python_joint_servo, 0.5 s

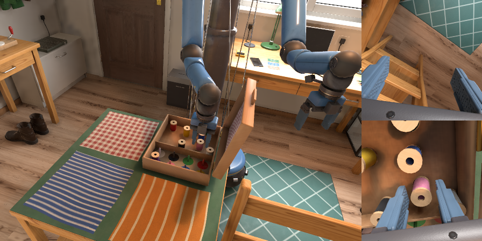R joints -1 12 84 0 -96 25, 513 -205 828, 0 0 -100, 39 92 0, 43. L joints -8 36 78 0 -113 8, 622 141 995, 0 0 -100, 0 100 0, 94. Torso joints 730. Base. Camera 1171 -422 1465, -77 15 -62, 13 99 8
right.servo_j([-0.024, 0.215, 1.464, 0.001, -1.678, 0.429])
right.gripper.move(0.043)
left.servo_j([-0.137, 0.620, 1.358, 0.000, -1.978, 0.137])
left.gripper.move(0.094)
torso.move(0.730)
base.move(0.000, 0.000, 0.000)

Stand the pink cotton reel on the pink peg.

right.servo_j([-0.022, 0.215, 1.456, 0.001, -1.670, 0.428])
right.gripper.move(0.018)
